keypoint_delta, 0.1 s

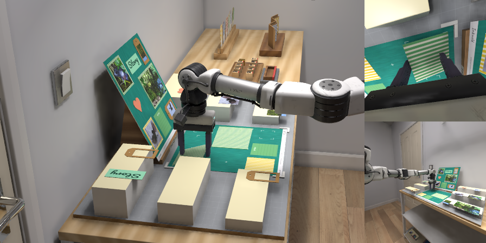R 16 705 1371, 0 100 -1, -97 0 23, 64. Base. Camera 746, -1 41 91, 100 3 0

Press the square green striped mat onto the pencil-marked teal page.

R500501500500500501500500499
